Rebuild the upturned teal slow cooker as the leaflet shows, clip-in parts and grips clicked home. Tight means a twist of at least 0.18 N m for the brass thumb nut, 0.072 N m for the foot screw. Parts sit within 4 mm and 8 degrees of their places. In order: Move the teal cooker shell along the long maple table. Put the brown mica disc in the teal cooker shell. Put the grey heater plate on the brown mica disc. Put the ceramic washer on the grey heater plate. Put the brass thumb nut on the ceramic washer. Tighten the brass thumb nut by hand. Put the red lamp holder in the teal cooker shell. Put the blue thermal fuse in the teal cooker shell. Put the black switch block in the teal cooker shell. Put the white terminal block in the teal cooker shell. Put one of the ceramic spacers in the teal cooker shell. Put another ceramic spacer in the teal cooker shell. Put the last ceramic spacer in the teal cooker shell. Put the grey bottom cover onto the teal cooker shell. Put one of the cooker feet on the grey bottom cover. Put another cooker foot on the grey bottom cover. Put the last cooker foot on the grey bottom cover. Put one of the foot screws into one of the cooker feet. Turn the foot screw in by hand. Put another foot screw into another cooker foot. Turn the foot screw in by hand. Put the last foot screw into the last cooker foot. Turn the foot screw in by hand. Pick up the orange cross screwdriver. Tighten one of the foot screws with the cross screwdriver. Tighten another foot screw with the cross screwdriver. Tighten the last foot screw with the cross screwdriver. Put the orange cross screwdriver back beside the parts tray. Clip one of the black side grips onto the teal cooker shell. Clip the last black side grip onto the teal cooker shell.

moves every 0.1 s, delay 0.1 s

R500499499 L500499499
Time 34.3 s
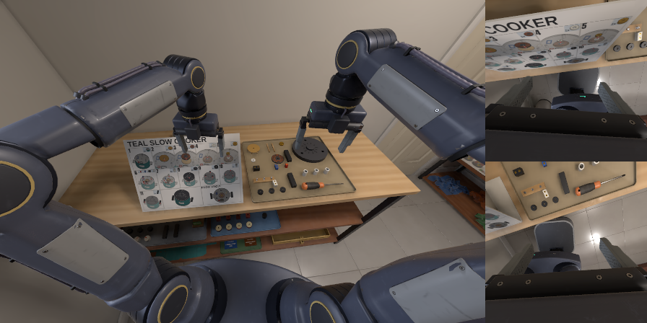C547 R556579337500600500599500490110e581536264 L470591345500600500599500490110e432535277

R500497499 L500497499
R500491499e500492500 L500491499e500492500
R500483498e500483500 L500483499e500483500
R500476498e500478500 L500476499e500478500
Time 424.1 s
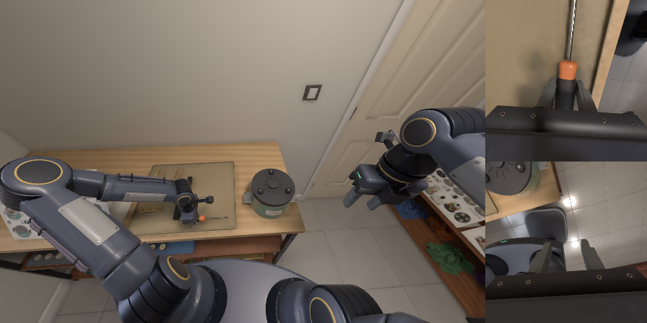C547 R576595302500600500599500489048e583540223 L449679327500600500507500400032e396570300

hold
hold
hold
L500501499500500500512
hold
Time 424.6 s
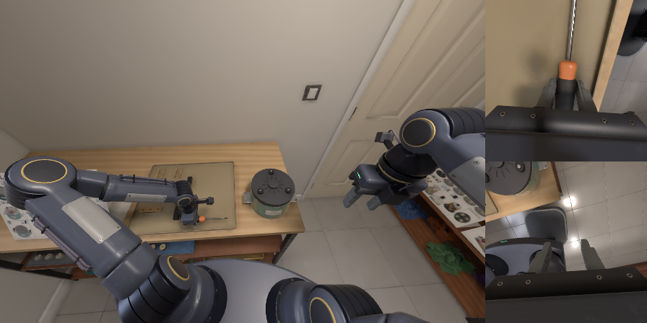C547 R576595302500600500599500489048e583540224 L449681327500600500507500400032e396571301

hold
hold
L500496499
L500490499
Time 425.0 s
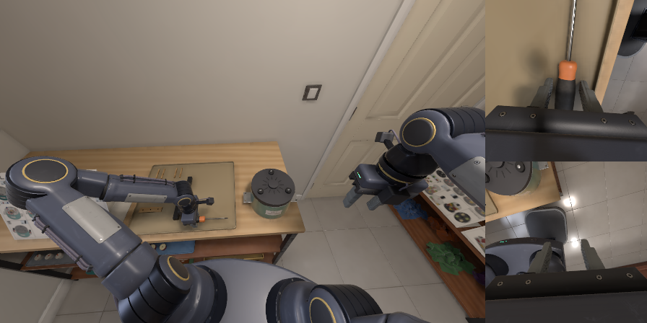C547 R576595302500600500599500489048e583539223 L449681327500600500507500400044e396571301

L499480500
L497467501
L487462504500500500540e502474465
L473467510500500500540
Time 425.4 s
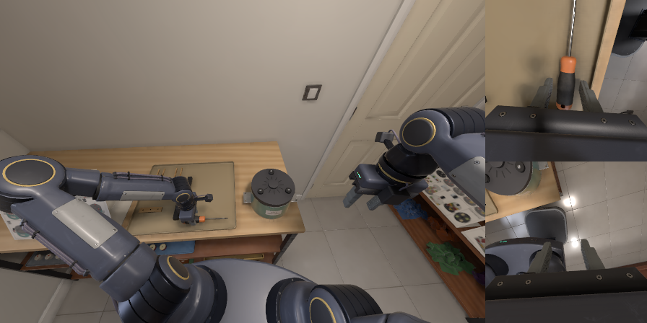C547 R576595302500600500599500489048e583540223 L448673327500600500507500400044e398564295

L461478515500500499540
L455493518500500500540
L459508516500499500526
L470520511
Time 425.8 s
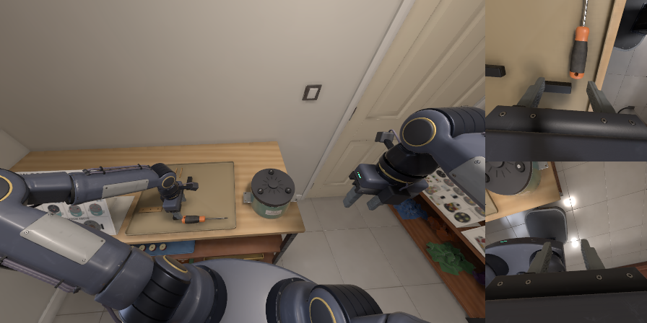C547 R576595302500600500599500489048e583540224 L434663333500600500507500400077e396559282

L484524506e486520509
L493521502
L498513500
hold
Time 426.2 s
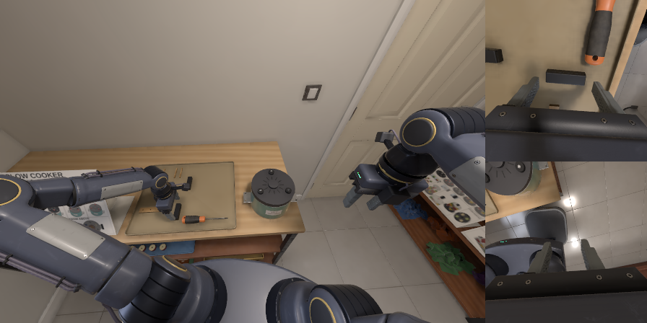C547 R576595302500600500599500489048e583539223 L425672336500600500508500400089e391566284

hold
hold
L500504499
L499510499
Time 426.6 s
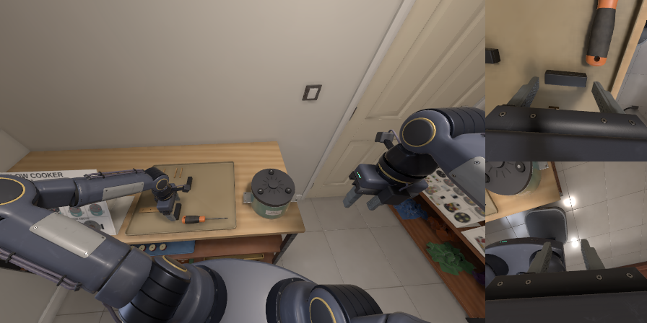C547 R576595302500600500599500489048e583540224 L425674336500600500508500400089e390567285

L499512499
L500511499
L500507499
L500502499
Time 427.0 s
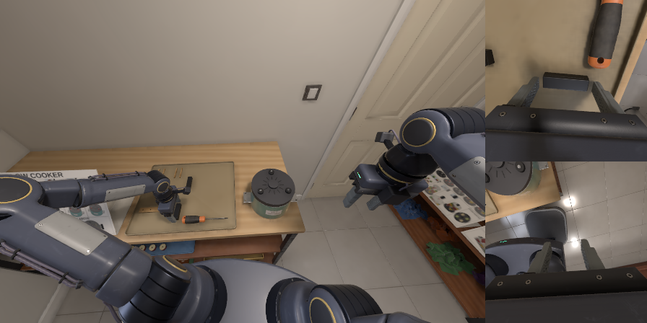C547 R576595302500600500599500489048e583539224 L425678336500600500508500400089e389569287

hold
L501499499500500500472
hold
hold
hold
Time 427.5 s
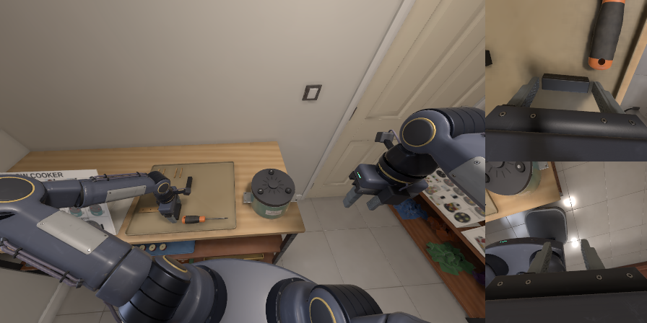C547 R576595302500600500599500489048e583539224 L425679336500600500508500400082e389570288

hold
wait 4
L500499500
L499499500
hold
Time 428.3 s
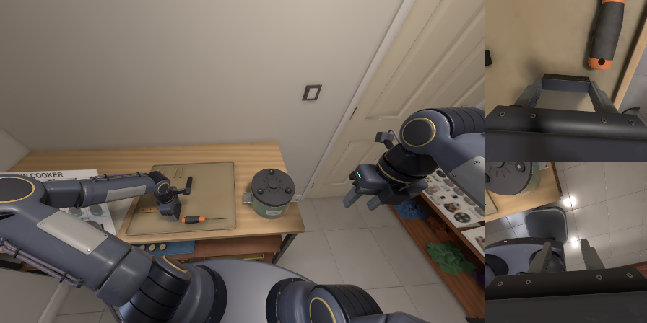C547 R576595302500600500599500489048e583539224 L425679336500600500508500400075e389570288

hold
hold
L500493500
L501485500
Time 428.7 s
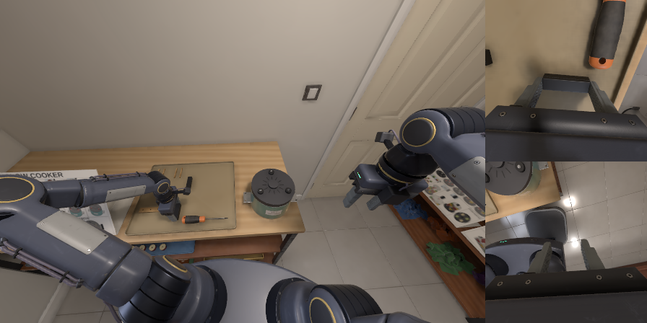C547 R576595302500600500599500489048e583539224 L425679336500600500508500400075e389570288

L505472500500497500500
L511463500500494500500e512478487
L521459501500487500500e517476491
L532461502500480500500e520477499
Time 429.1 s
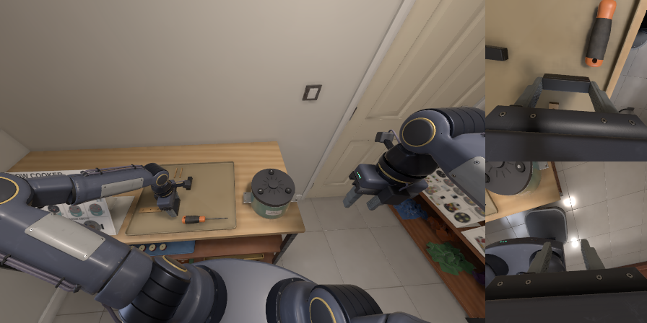C547 R576595302500600500599500489048e583540224 L428666337500600500514500401075e393563284

L541468504500474500500e521482508
R501500499 L547475505500470500500
L551479506500467499500
L551480505500467499500
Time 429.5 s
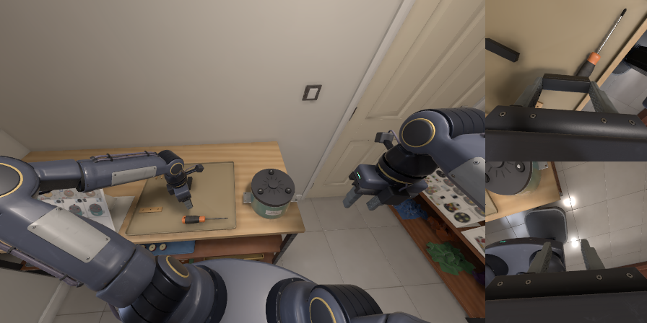C547 R576595302500600500599500489048e583540223 L448652340499600501557501418075e404554288

L549481504500468499500
L551481505500467499500e521499525
L551482505500467500500
L550483505500467500500
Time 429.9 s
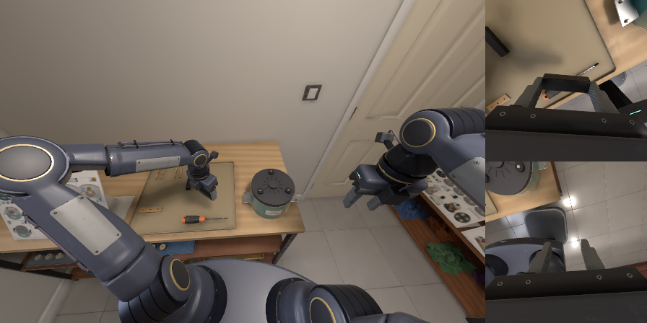C547 R576595302500600500599500489048e583540223 L467646342500600500586500448075e411553296

L551484505500466499500
L552486505500467499500
L552488506500467500500e534504526
L552490505500467500500e537505524
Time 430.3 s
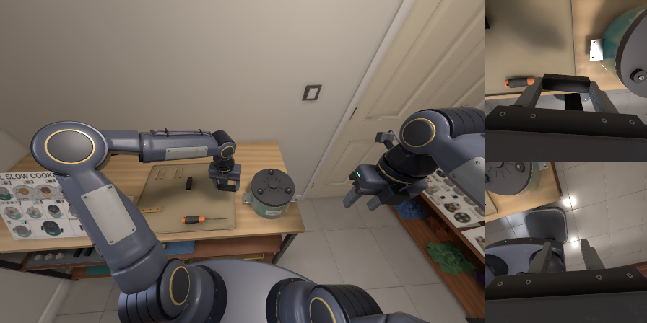C547 R576595302500600500599500489048e583540223 L489639344500600500600500495075e424552307

L552493505501467499500e539504520
L552494505501467499500e542504518
L553496505501467500500e545506516
L552498505501467500500e546507513
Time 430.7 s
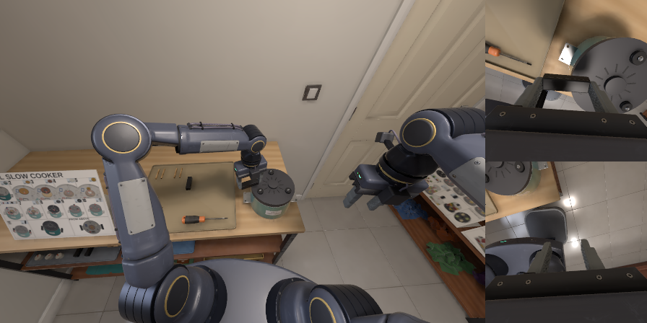C547 R576595302500600500599500489048e583540223 L511637347499600500591501542075e441554316

L554499505500466499500
L553499506500467499500
L553499506501468500500
L553499505501467500500
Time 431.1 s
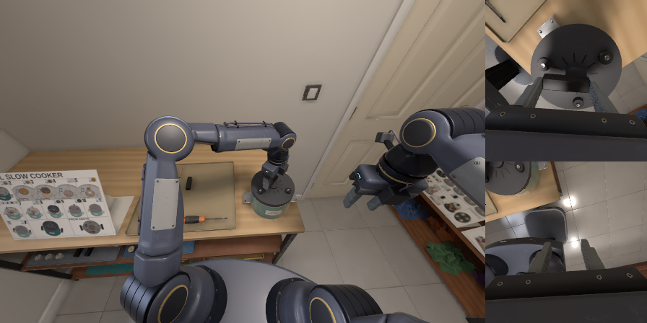C547 R576595302500600500599500489048e583540223 L534636350499600499560501580075e461558321

L553500505501467499500e550518500
L550503506501468499500e549523499
L543511505501473500500e545525498
L534519503501479499500
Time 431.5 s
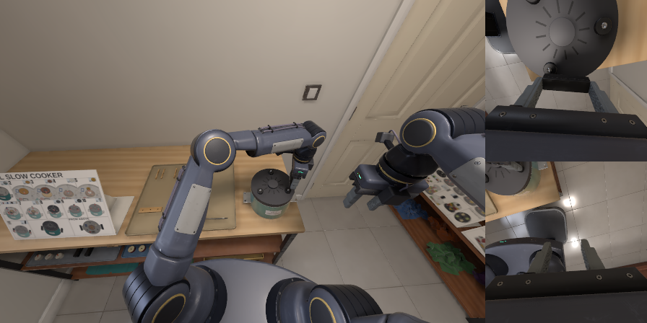C547 R576595302500600500599500489048e583540223 L556637353499600500517501599075e483566321

L522527502501485499500
L512530502500491499500
L504524501
L501517500500499500500
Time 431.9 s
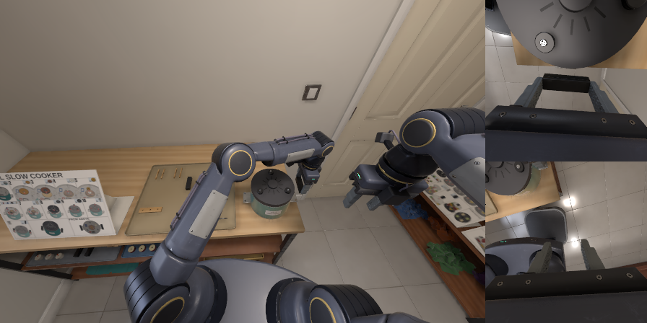C547 R575595302500600500599500489048e582540223 L565649354500600500498500600075e495575321

L499509499
hold
hold
hold
hold
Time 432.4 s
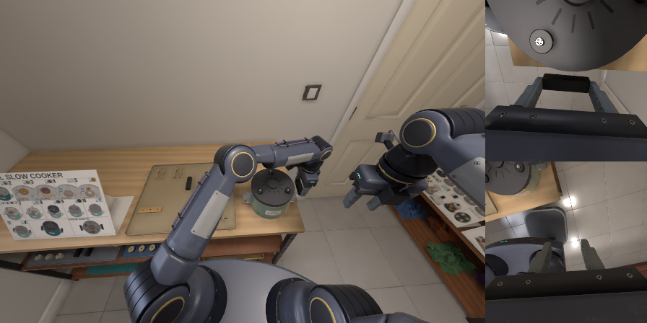C547 R575595302500600500599500489048e583540223 L566653354499600500497500600075e496577321

hold
L497498499
hold
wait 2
L499505499
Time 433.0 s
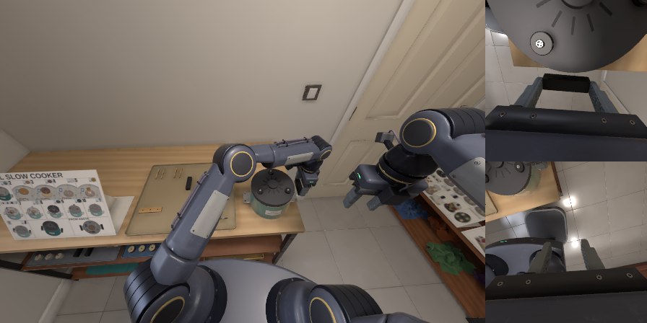C547 R575595302500600500599500489048e583540223 L565652354500600500497500600075e496576321

L499512499
L498520499
L498524499
L497525498500500499500
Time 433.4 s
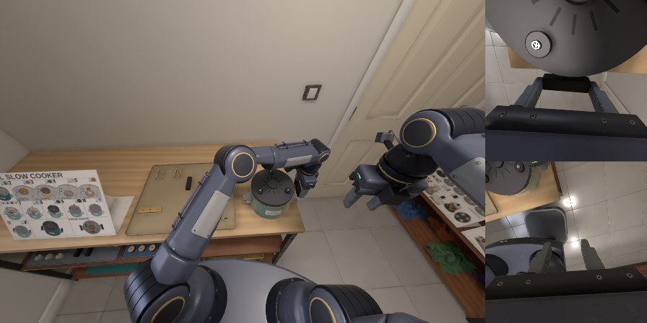C547 R575595302500600500599500489048e583540223 L565659354499600500497500600075e497579323

L498521498
L498513499
L499509499
L499506499
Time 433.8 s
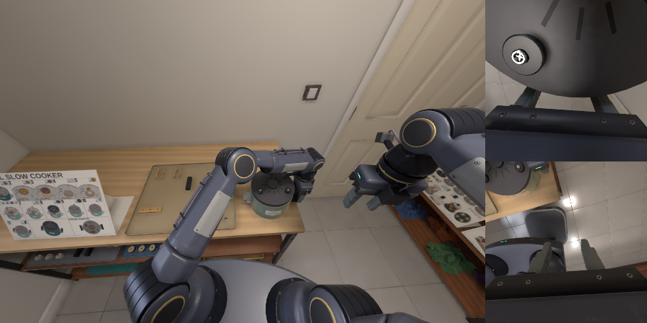C547 R575595302500600500599500489048e583540223 L564666353500600500497500600075e497581324

L499506499
L499505500e500506503
L499504500e500505503
L498502499e500502501
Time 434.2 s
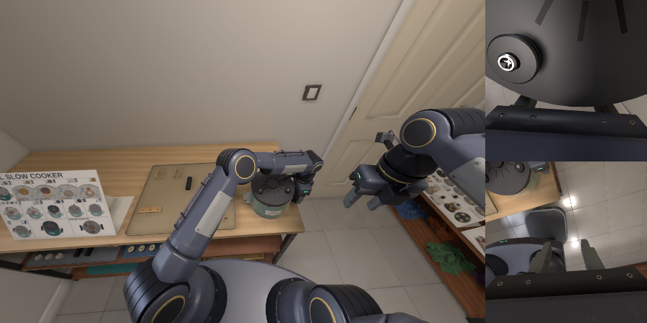C547 R575595302500600500599500489048e583540223 L565669354500600500497500600075e497583324

Le500501500
hold
hold
L499503499
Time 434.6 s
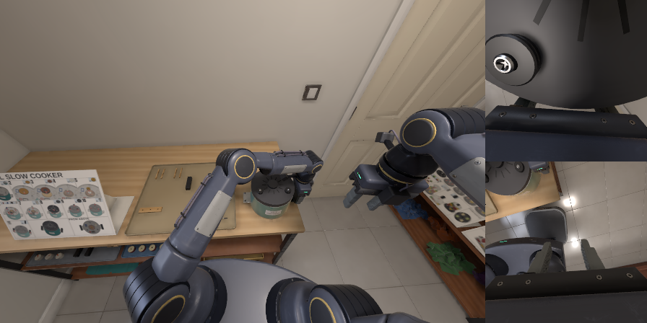C547 R575595302500600500599500489048e583540223 L565670354500600500497500600075e497583325

L499505499
L499507499
L499509499
hold
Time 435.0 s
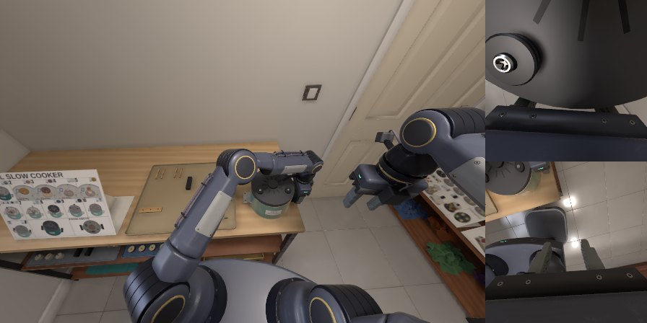C547 R576595302500600500599500489048e583540224 L565670354500600500497500600075e497583325

L498508499
L498506499
L498503499
L498500499
L498498499
hold
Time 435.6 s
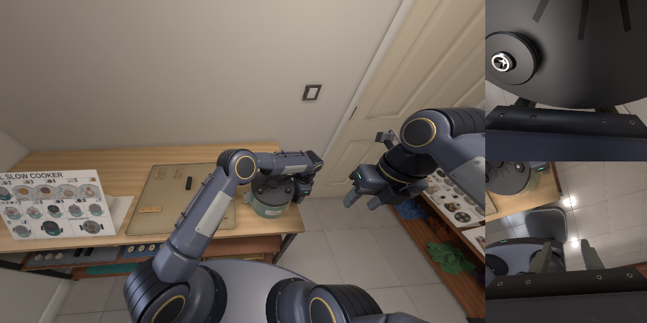C547 R576595302500600500599500489048e583540223 L565670354500600500497500600075e497583324

hold
L498498499501500500510
L498498499500500500506
hold
hold
